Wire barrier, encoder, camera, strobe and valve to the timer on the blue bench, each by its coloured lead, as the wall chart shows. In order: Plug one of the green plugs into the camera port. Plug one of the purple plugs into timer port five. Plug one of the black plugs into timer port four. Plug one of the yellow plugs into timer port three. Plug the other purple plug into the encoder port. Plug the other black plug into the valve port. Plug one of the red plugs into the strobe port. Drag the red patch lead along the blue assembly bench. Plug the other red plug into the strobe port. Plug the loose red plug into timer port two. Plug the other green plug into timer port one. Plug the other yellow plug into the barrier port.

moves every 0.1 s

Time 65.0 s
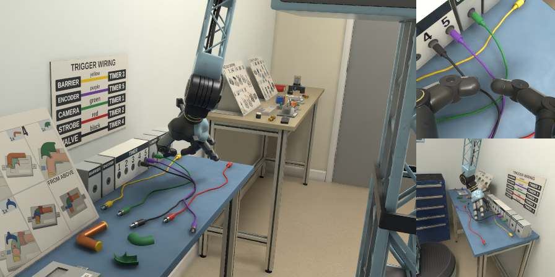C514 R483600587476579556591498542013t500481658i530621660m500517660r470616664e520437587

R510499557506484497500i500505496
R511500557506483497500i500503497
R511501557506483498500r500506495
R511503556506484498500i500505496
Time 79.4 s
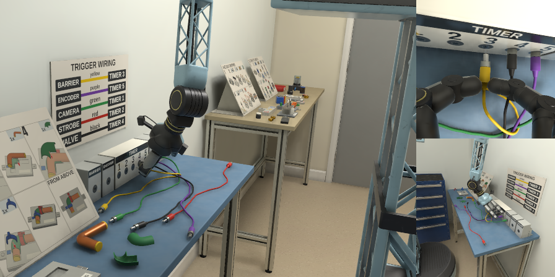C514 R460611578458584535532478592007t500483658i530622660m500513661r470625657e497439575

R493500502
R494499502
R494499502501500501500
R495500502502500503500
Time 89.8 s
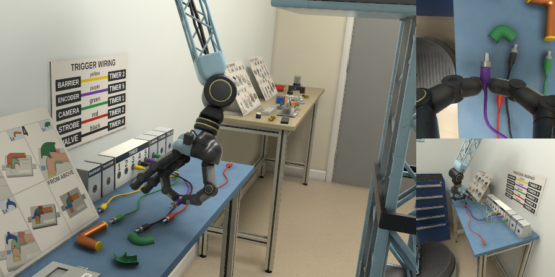C514 R487602500469588464411487545007t500483657i530607670m500514661r470606670e477434557

R481485525500526500500t500512493i500493504m500481489r500493504
R480492527501527500500i500495503m500480488r500495503
R479495527501527500500t500513492i500498501r500498501e506494504
R479498526501528501500t500514492i500500499m500479487e504497504
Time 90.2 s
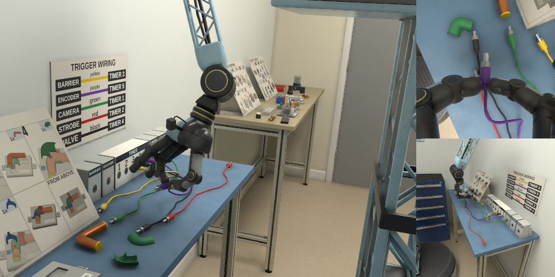C514 R479597511459588478434487574007t500483658i530600674m500513661r470601674e482428562

R479500527502528500500t500514491i500502499e502498502
R480502528502527500500m500478486e501501501
R478503528502527500500t500515490m500477485
R478505528501528500500
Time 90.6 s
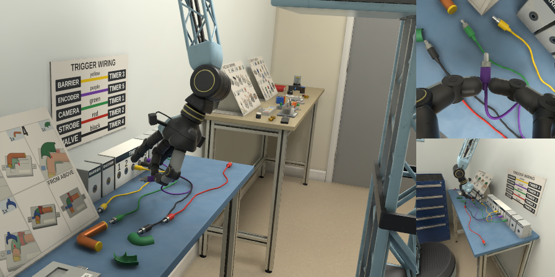C514 R470598523454589496466486593007t500483658i530602673m500514661r470601674e483428563

R477507528501528500500i500499500m500475484r500499500
R478511529502527500500
R476515528502527499500t500516489i500498501m500474483r500499500
R476518526501526499500
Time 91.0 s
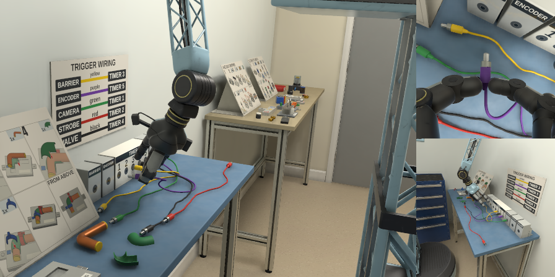C514 R461602535457589515504486599007t500483658i530601673m500514661r470600674e481431561

R475520522501524499500t500517488i500498501m500473481r500498501
R478520516501519499500
R480518509501514499500t500518487i500497501m500472480r500497501
R488512504501508500500
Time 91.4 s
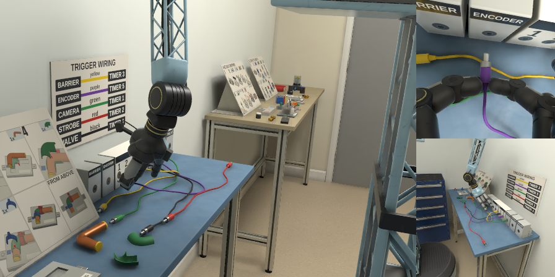C514 R452610542464589526531485594007t500483658i530598674m500514661r470598675e477437557

Rt500519487i500498501m500471479r500498501
hold
Rt500516489i500496502m500475483r500497502
Rt500513491i500493503m500479487r500493503
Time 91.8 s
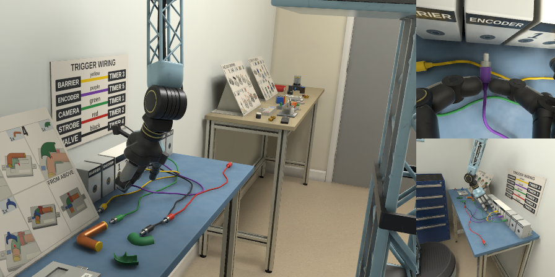C514 R451611543464589528534485593007t500484658i530596676m500514661r470596676e476438556

Rt500513492i500513493m500480488r500514492
Ri500518490r500518490
Ri500518490r500518490
Ri500517488r500517488
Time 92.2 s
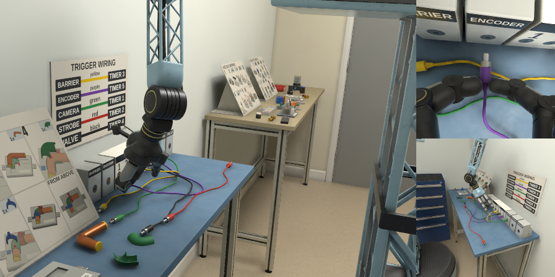C514 R451611543464589528534485593007t500484658i530609668m500514661r470610668e475438556

Ri500514490r500514489
Ri500511491r500512491
Ri500507494r500507494
hold
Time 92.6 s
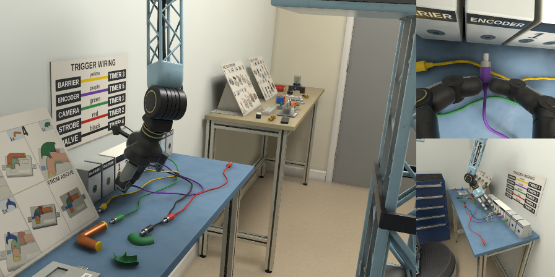C514 R451611543464589528534485593007t500484658i530624657m500514661r470625656e475438556

hold
hold
R495500503501500502500
R490501506502500504500
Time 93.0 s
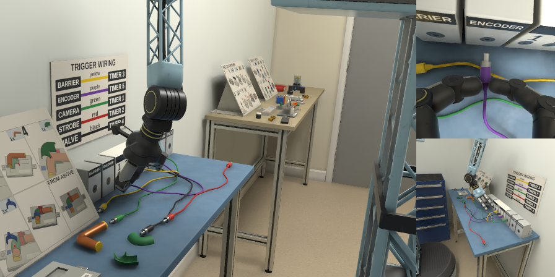C514 R450611543463588529534484593007t500484658i530626656m500514661r470626655e476438557

R489501506502500504500
R491500504
R492499502
R493500502
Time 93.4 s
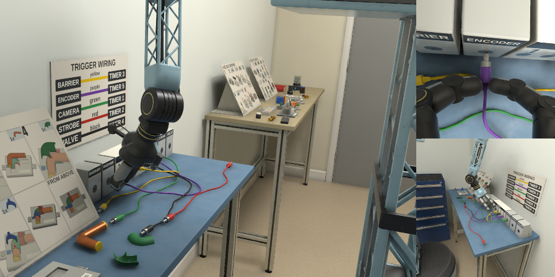C514 R446611545460587530534484593007t500484658i530626656m500514661r470626655e476440557

R494500502500499502500
R495500502501499504500
R496500502503498509500
R496501501506498514500
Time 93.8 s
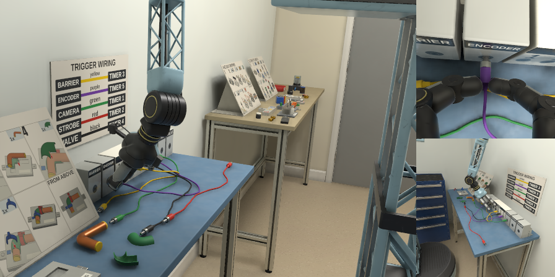C514 R445611546453583531534484593007t500484658i530626656m500514661r470626655e478442559

R497502501507497518500
R496501501506497518500
R494500502504498512500
R491499503
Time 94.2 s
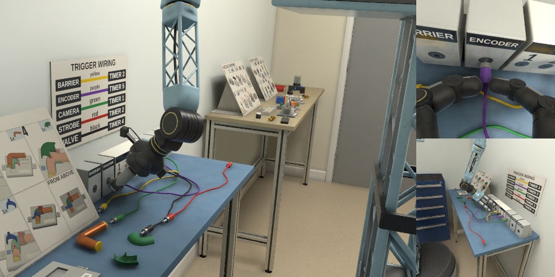C514 R444611546438570535534484593007t500484658i530626656m500514661r470626655e484455564

R489499504
R487499505
R491500504500500501500
hold
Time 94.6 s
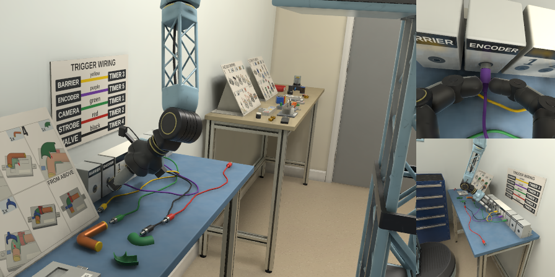C514 R443611546437570535534484593007t500484658i530626656m500514661r470626655e484455564

hold
R496501502t500510495m500484492
R499502501t500503498m500494497
R501501500t500499500m500499500
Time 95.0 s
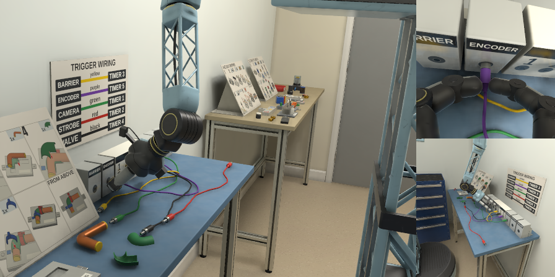C514 R443611546437569535534484593007t500483658i530626656m500514661r470626655e484455565

R503499499m500501500
R505492498503500499500t500499500
R508484496505499498500t500498500m500502500
R512476489503492496500t500496500m500504500
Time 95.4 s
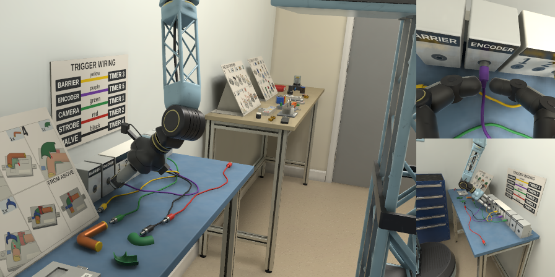C514 R445607545438569537532480592010t500482658i530626656m500515661r470626655e483453564

R517475482500484496500t500494500i500499501m500507500r500499501
R521481477498477495500m500506499
R525491473497474494500
R525499471497473494500r500499501
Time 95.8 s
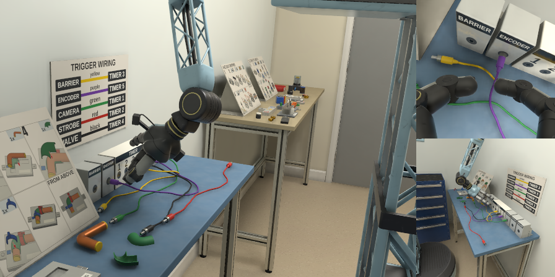C514 R454601535435574515501481598021t500477658i530625657m500521660r470625656e483442564

R525503470498473494500
R526504471499472494500
R525505471499472493500e490493490
R525506471500473493500
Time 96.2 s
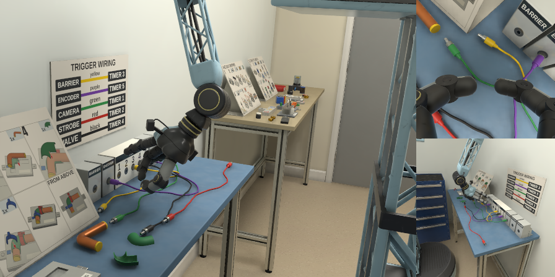C514 R464602523440580491463483591022t500476658i530625657m500522660r470625657e481439562

R525506471500473493500
R525507471501473493500
R523508471501472493500
R520511471502473493500
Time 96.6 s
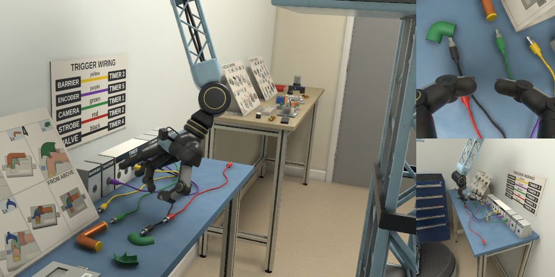C514 R473605511454584472431485571022t500476658i530625657m500522660r470625657e474438555

R516513473503475494500e475505471
R508516479502481496500e477509473
R500516486501487497500e483510479
R497511494501493498500e491505489
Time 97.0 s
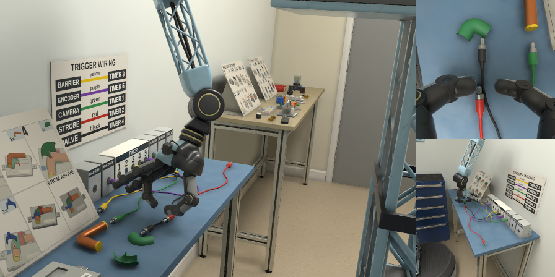C514 R476612503466587465415488552022t500476658i530625657m500522660r470625657e466441545

hold
hold
hold
hold
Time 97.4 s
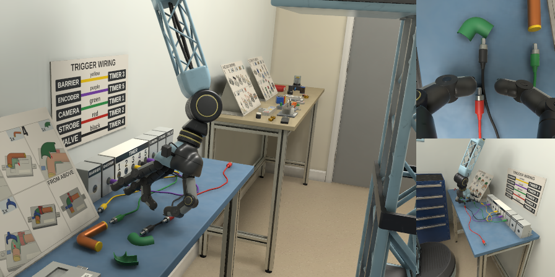C514 R476612503467588465415488551022t500476658i530625657m500522660r470625657e465442544

R495506492500499500500
R491512486500497500500
R490514484
R492512487
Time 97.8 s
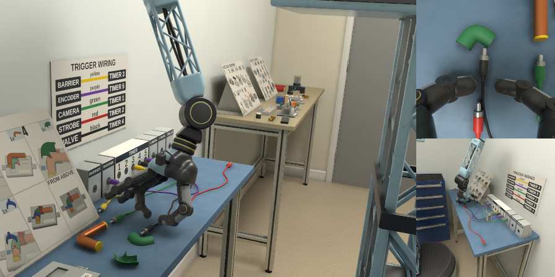C514 R473616498468588464413488548022t500476658i530625657m500522660r470625657e463445541

R495510491
R497509493
R497507496
R498505498
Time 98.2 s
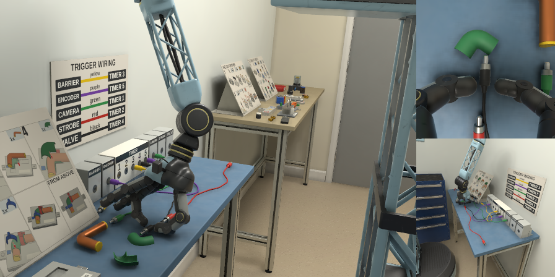C514 R472620495468588464413488548022t500477657i530625657m500522660r470625657e461449538

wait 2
R499502500
Rt500499502
hold
Rt500503501m500497500
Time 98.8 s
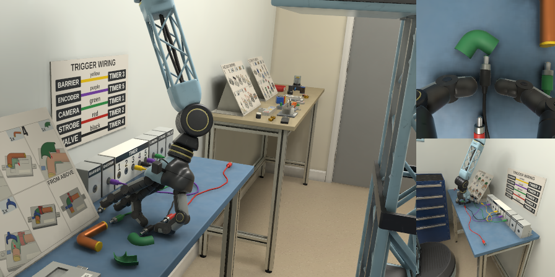C514 R472620495468588464413488549022t500477657i530625657m500522660r470625657e461449538

Rt500504501m500495500
hold
Rt500503501m500495500
Rm500495500
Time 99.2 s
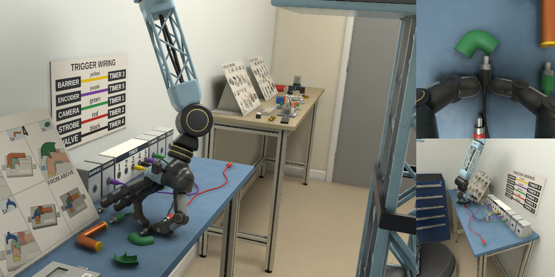C514 R472620495468588464413488549011t500481657i530625657m500516660r470625657e461449538

Rt500502501m500495500
Rt500498501m500499500
Rt500499500i500498502m500498498r500498502
Rt500500499i500493506m500496497r500493506
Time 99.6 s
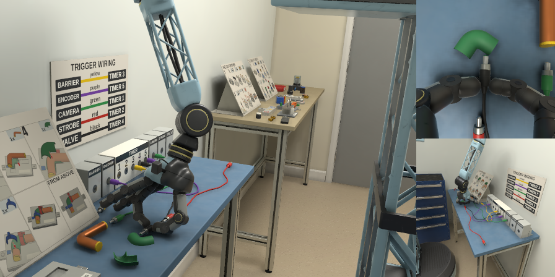C514 R472620495468588464413488549010t500481656i530624658m500514660r470624658e461449538

Rt500501500i500493506r500493506
R500499500t500502500i500492506r500492506
R500496500i500492506m500497499r500492506
R500492500i500492506r500492506
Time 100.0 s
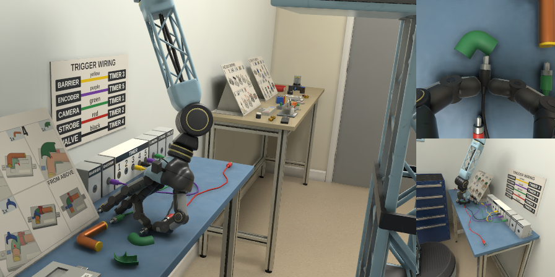C514 R472619495468588464413488549009t500482657i530614665m500513659r470614666e461449538

R500490500t500501500i500492505m500498500r500492505
R500487500
R500484500i500498501r500498501
R500486500i500501499r500502499
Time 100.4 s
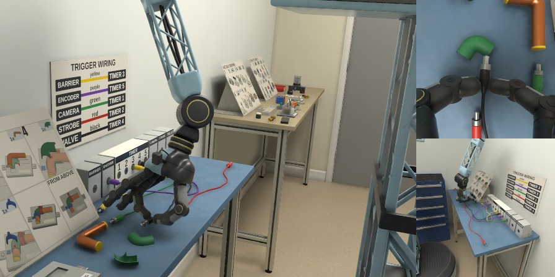C514 R472613495468588465413488549009t500481657i530608669m500513660r470608669e461444538

R500492500
hold
Rt500502499i500502499
hold
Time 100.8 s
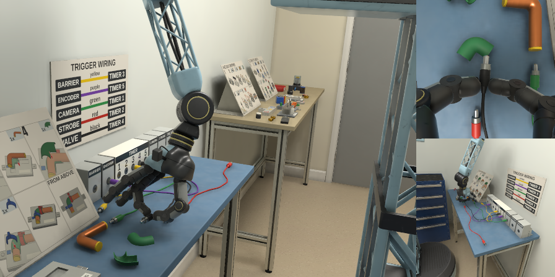C514 R472612495468588465413488548009t500481657i530610668m500513660r470610668e461442538

R500498501t500503499i500502499m500496499r500501499
R501488504500503500500t500505498i500499501m500492497r500499500
R501476509500507500500t500508496i500495503m500488493r500496503
R502467515500510500500t500509496i500492505m500487493r500492504
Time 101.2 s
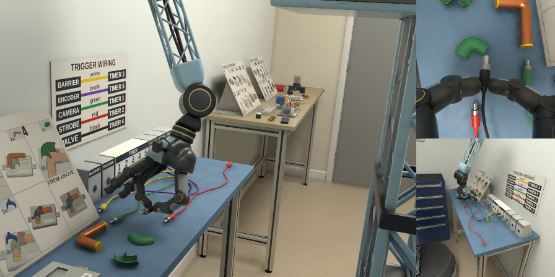C514 R472606498465588467417488554008t500482657i530608669m500513660r470608669e462437540

R504465521500512500500i500492505m500486492r500492505
R505471532500513500500t500511494i500492505m500483490r500492504
R506479542500514500500t500513493i500493503m500480488r500493504e526475525
R507488549500514500500t500515491m500477485
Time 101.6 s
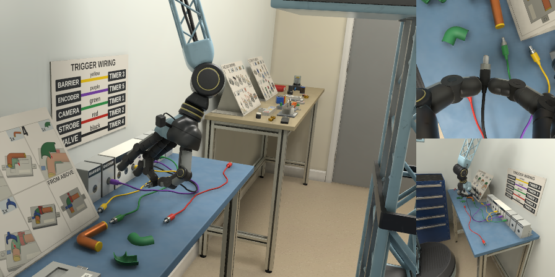C514 R474595512460588474428488568007t500483658i530598675m500513661r470598675e470425548

R508494552500513500500t500513493i500496502m500480488r500495502
R508498554500512500500t500512493i500497502
R508500554500512500500t500510494i500496502m500483490r500497501
R508501554500513500500t500509495i500497501m500485492e530495526
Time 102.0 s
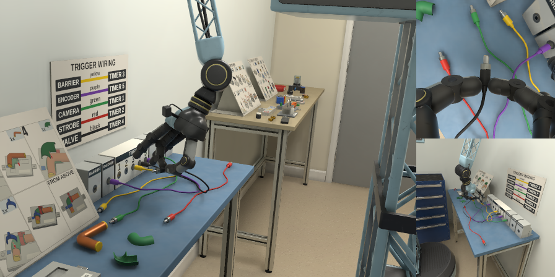C514 R476594533456588481441488580007t500483658i530594677m500513661r470594676e483421561

R508500554500513500500t500510494i500499500m500484490
R508500554501513500500r500501500
R509500555501513499500t500509494m500485491
R508500555501513499500t500511494m500483490
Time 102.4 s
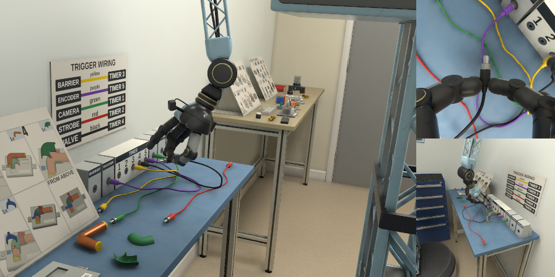C514 R480595556454588490456488589007t500483658i530593677m500513661r470595676e496419570

R508499555500513500500t500512492i500501500m500480487e530496518
R508499555500512500500t500514491m500477485e528497516
R508500556501513500500r500499500
R508500556501513500500
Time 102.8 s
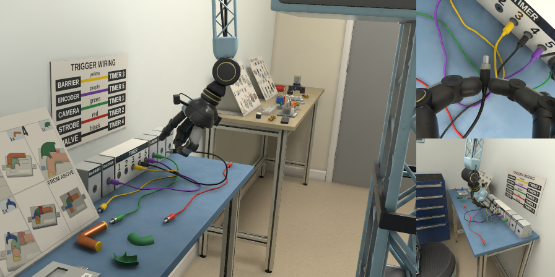C514 R483595578453588498473488596007t500483658i530594677m500513661r470594677e508417577

R508500555501513500500t500516490m500474483
R508499556501513500500t500518488m500472480r500501500
R508500556500513500500m500471479e524502511
R508500556500513500500t500517489m500473482
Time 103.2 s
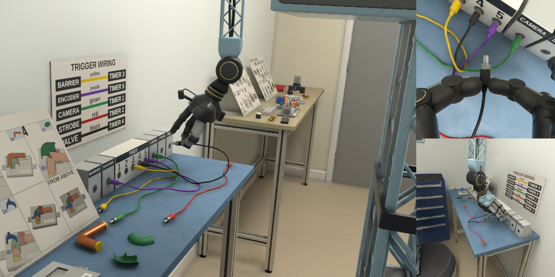C514 R486595601454589506491488599007t500483658i530594677m500513661r470595676e519418583

R508501556501513499500t500518487m500471479
R508504556501514499500
R508508554501514500500
R508515551501514500500
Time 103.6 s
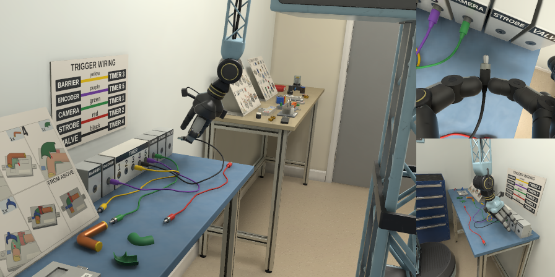C514 R489597624457589515509488599007t500483658i530594677m500513661r470595677e529422587

R506520547501514500500
R502524540501514500500e504530506
R496525533501514500500e494532503
R489525522500513500500e483528498
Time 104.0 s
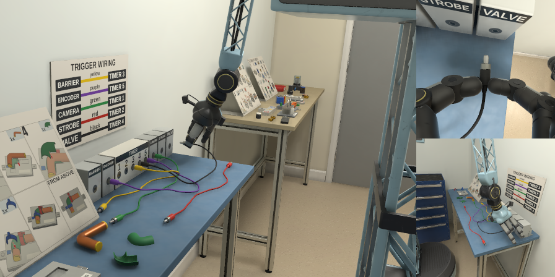C514 R489607640460589523528488595007t500483658i530594677m500513661r470595677e533433590

R484521513501511499500e474525495
R488513505501507499500e476514494
R494505501e484504495
Re491501497
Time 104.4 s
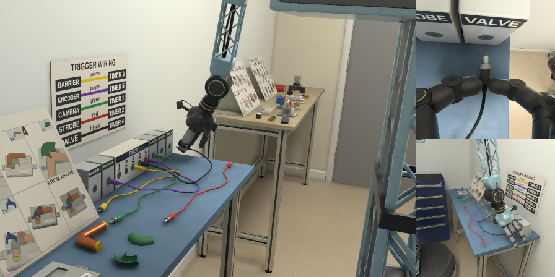C514 R486611642463589526536488592007t500483658i530594677m500513661r470595677e527440589

Rt500516489i500498500m500475483r500498500
Rt500513492i500496501m500480488r500495502
Rt500509494i500495502m500485491r500495502
Ri500509496m500486492r500508496
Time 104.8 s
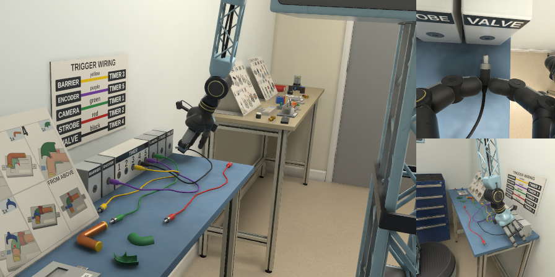C514 R485611642463589526536488593007t500483658i530591678m500513661r470590678e526440589

Ri500518491r500518491
Ri500518491r500518491
Ri500517489r500517489
Ri500517488r500517488
